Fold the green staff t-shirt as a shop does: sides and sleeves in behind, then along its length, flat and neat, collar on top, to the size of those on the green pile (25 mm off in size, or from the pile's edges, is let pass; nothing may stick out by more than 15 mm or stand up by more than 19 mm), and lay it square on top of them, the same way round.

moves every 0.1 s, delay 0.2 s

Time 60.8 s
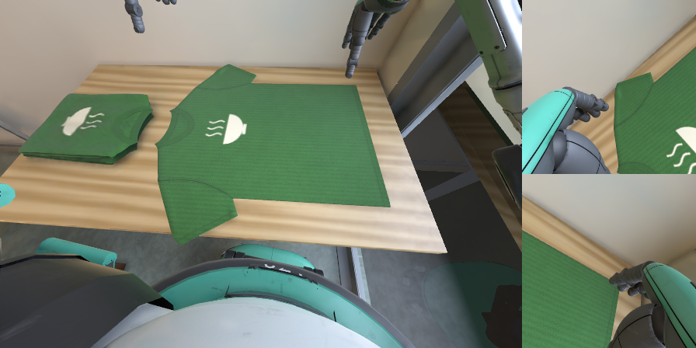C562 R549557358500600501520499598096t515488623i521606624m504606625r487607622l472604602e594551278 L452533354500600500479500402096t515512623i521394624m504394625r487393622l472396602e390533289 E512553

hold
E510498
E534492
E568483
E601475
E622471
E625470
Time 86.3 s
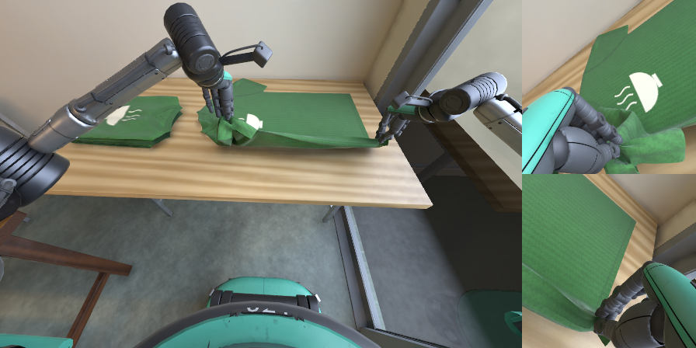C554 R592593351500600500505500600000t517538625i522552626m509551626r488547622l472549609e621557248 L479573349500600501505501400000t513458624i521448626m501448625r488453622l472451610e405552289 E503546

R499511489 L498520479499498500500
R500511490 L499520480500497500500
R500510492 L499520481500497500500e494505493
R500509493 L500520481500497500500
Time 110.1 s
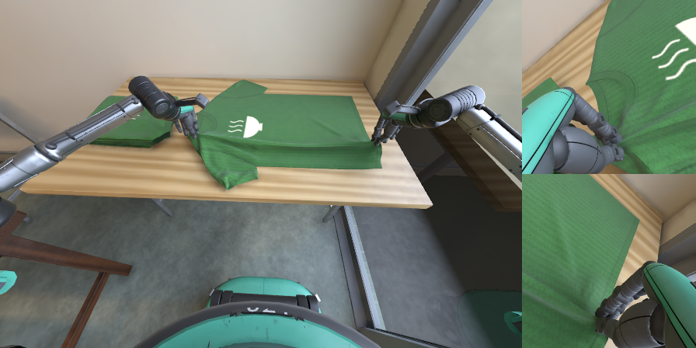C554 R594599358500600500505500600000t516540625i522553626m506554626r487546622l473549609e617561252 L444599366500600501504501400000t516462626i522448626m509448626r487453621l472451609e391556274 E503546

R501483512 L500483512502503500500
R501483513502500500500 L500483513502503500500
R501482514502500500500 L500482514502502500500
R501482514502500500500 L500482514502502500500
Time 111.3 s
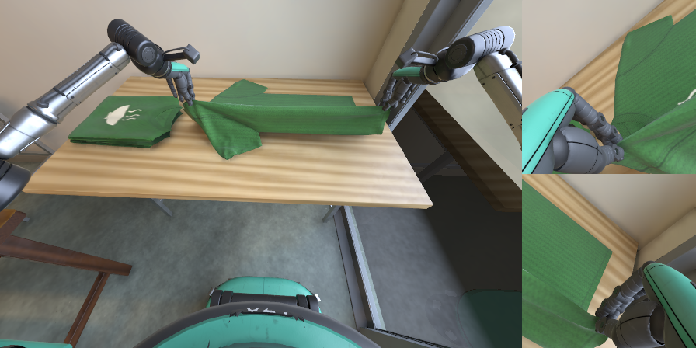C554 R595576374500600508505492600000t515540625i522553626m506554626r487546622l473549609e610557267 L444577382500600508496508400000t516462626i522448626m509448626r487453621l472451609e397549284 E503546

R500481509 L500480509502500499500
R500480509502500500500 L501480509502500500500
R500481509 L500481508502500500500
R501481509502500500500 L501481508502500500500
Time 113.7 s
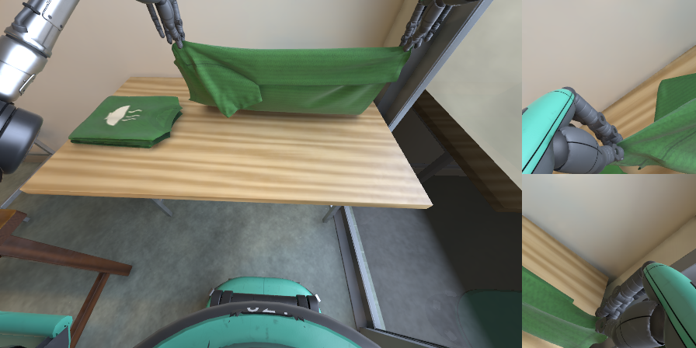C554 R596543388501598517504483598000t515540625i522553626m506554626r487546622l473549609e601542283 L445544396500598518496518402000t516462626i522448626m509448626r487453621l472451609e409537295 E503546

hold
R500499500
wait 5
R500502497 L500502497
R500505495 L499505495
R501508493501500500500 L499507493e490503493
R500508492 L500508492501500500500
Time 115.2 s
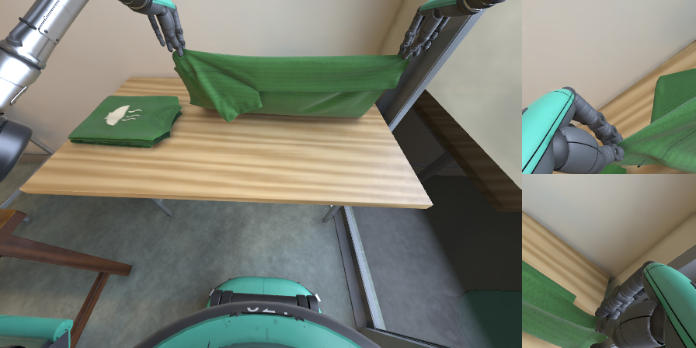C554 R596548384501598519505481598000t515540625i522553626m506554626r487546622l473549609e605547278 L444548392500598519496519402000t516462626i522448626m509448626r487453621l472451609e403539291 E503546

R500512488501500500500 L499512488
R500513487501500500500 L499513487501500500500
R500513487501500500500e512506483 L499513486
R500513487501500500500 L499513486501500500500
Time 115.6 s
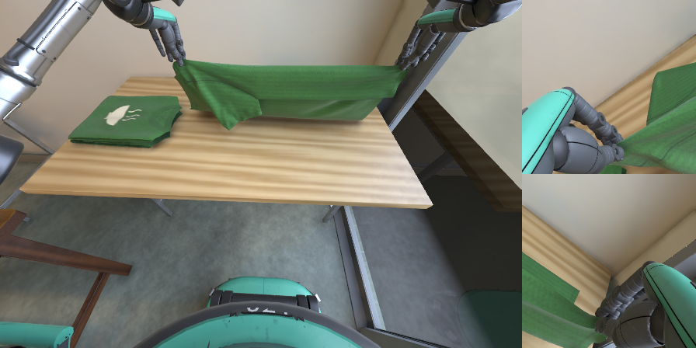C554 R596553379501598521505479598000t515540625i522553626m506554626r487546622l473549609e609551272 L444554387500598520496520402000t516462626i522448626m509448626r487453621l472451609e399543287 E503546

R499513486501500500500 L500513486502500500500
R499514485 L500514486
R500514485501500500500 L499514485501500500500
R500514486502500500500 L499514485501500499500
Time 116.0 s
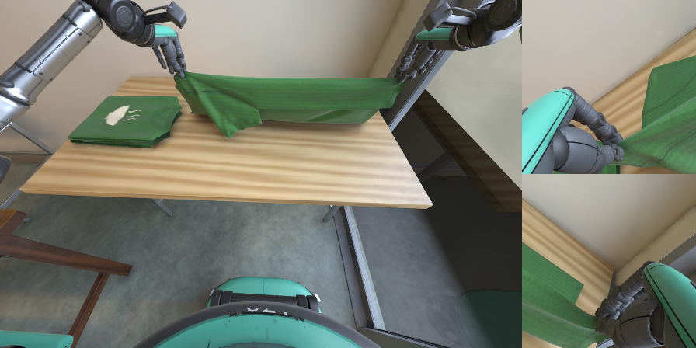C554 R596559374501597522505478597000t515540625i522553626m506554626r487546622l473549609e614553265 L444559382500597523496523403000t516462626i522448626m509448626r487453621l472451609e394546282 E503546

R499514486 L499514485
R499514485501500500500 L499514485502500500500
R500513485501500500500 L499513485
R500512485 L499513485501501500500
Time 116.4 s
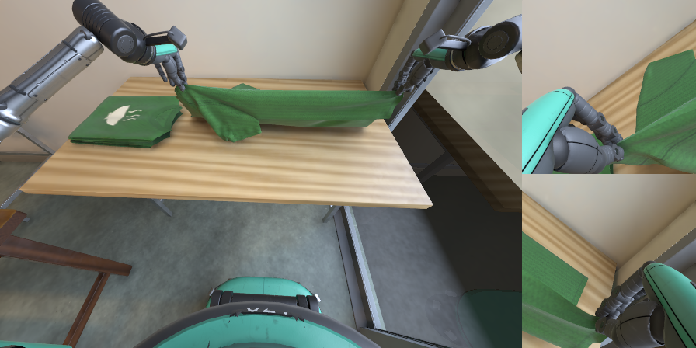C554 R595565368501597524505476597000t515540625i522553626m506554626r487546622l473549609e618555257 L444565376501597525496525403000t516462626i522448626m509448626r487453621l472451609e389548276 E503546

R499512486501499500500 L499512486501501500500
R499512486501499500500 L499512486501500500500
R500512487502500500500 L499512487501500500500
R500511487 L499511487501500500500
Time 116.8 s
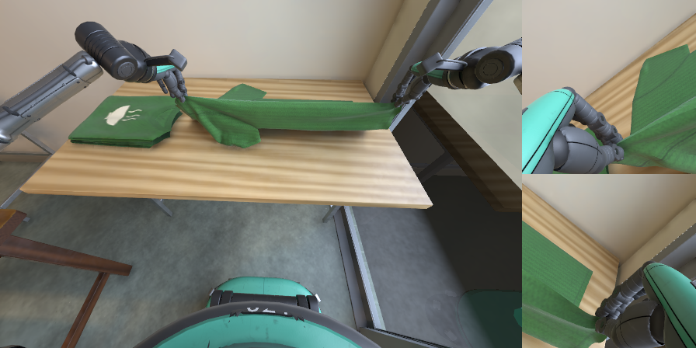C554 R595570363501597526504474596000t515540625i522553626m506554626r487546622l473549609e621555249 L443571370501596526496526404000t516462626i522448626m509448626r487453621l472451609e386549270 E503546

R500511488501500500500 L500510488501500500500
R500509489501500500500 L500509488501500500500
R500508490 L499509489501500500500
R500507490501500500500 L499508490501500500500
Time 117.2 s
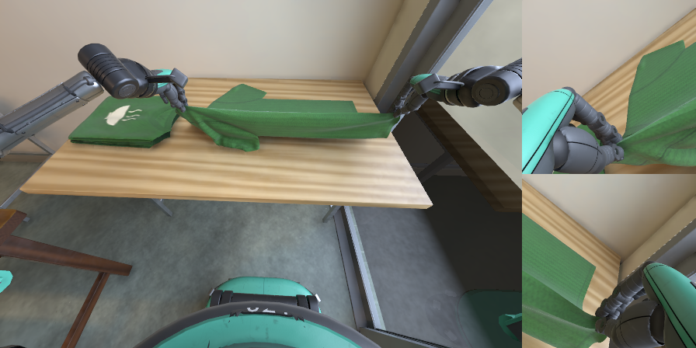C554 R595575358501596528504472596000t515540625i522553626m506554626r487546622l473549609e624552243 L443575365501596528496528404000t516462626i522448626m509448626r487453621l472451609e383549266 E503546

R499506491 L499507492
R499505493 L500505493
R499503496 L500503496
R500501498
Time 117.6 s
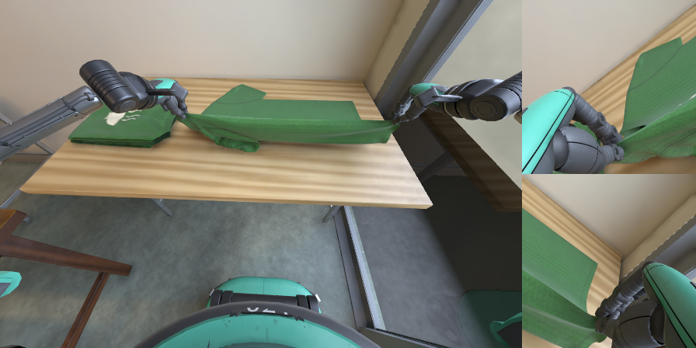C554 R595578354501596529504471596000t515540625i522553626m506554626r487546622l473549609e625550239 L443578361501596529496529404000t516462626i522448626m509448626r487453621l472451609e381548263 E503546

hold
hold
L500499500501500500500
hold
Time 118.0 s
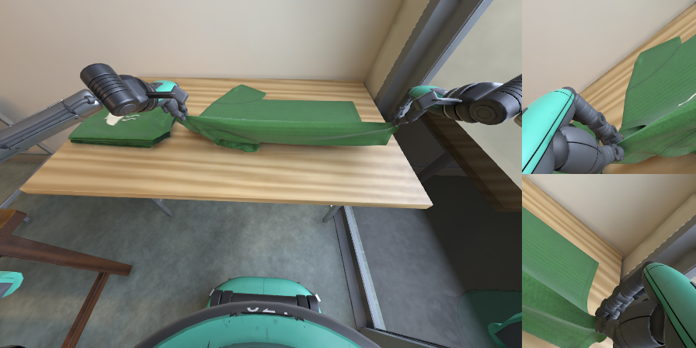C554 R595578354501596529504471596000t515540625i522553626m506554626r487546622l473549609e626549238 L443579361501596529496529404000t516462626i522448626m509448626r487453621l472451609e381548263 E503546

hold
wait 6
R500500497 L500500497
R500501495 L500501495
R500502493 L499501492
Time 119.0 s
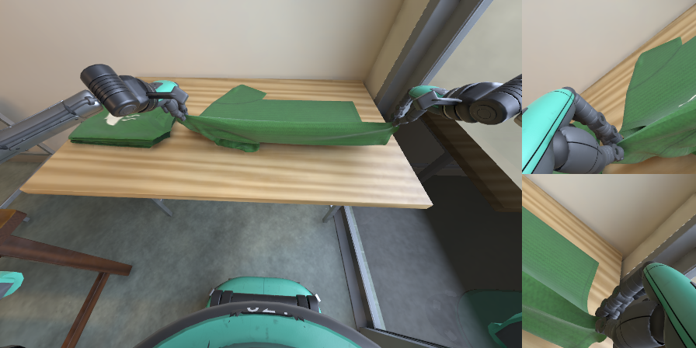C554 R595578354501596529504471596000t515540625i522553626m506554626r487546622l473549609e626549238 L443579361501596529496529405000t516462626i522448626m509448626r487453621l472451609e381548262 E503546

R500501492 L499501491
R500502490 L499502490499500500500
R500502489 L500502490
R500502489 L500502489
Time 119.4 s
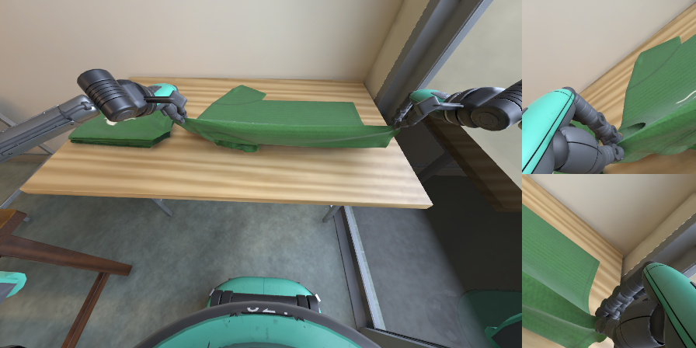C554 R595579351501596529504471596000t515540625i522553626m506554626r487546622l473549609e627545235 L443580358501596529496529404000t516462626i522448626m509448626r487453621l472451609e380547260 E503546

R500502489499500500500 L499502489
R500502488 L499502488
R500498499500500500500 L501499501
L501497505
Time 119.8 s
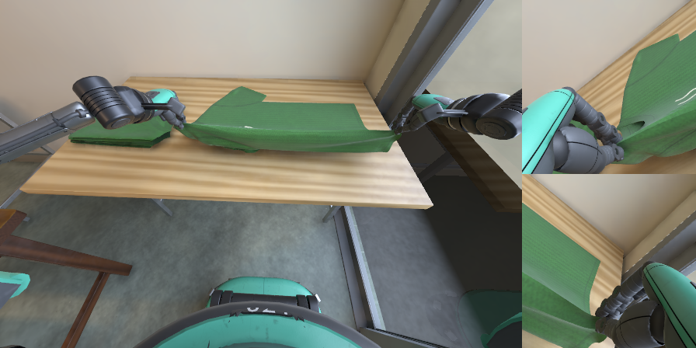C554 R595580348501596529504471596000t515540625i522553626m506554626r487546622l473549609e628540232 L443581353501596529496529404000t516462626i522448626m509448626r487453621l472451609e378546257 E503546

R500500500
L500499499
hold
hold
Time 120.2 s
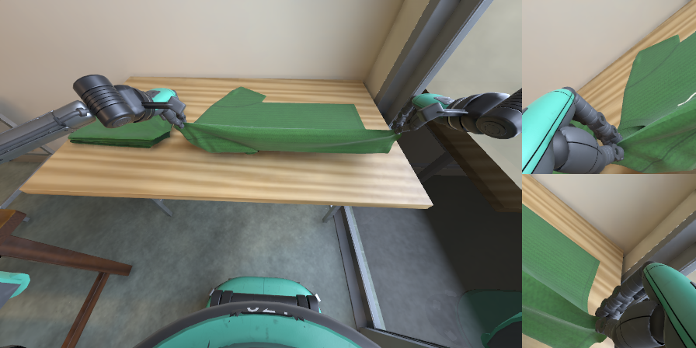C554 R595580348501596529504471596000t515540625i522553626m506554626r487546622l473549609e628540232 L443580355501596529496529404000t516462626i522448626m509448626r487453621l472451609e379546258 E503546

hold
hold
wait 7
Re499508499
Re497518499
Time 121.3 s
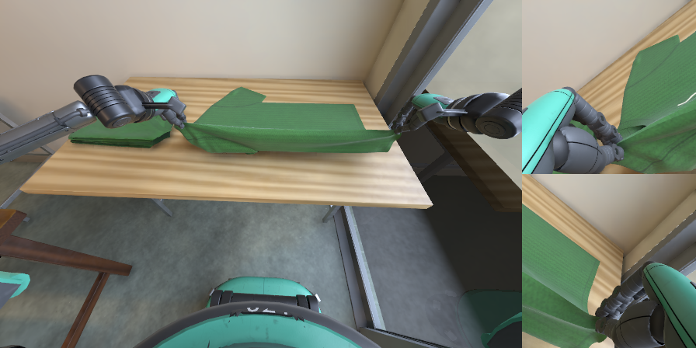C554 R595580348501596529504471596000t515540625i522553626m506554626r487546622l473549609e628541232 L443580355501596529496529404000t516462626i522448626m509448626r487453621l472451609e379546258 E503546

Re495527499
Re492533500
Re489539501
Re485542502
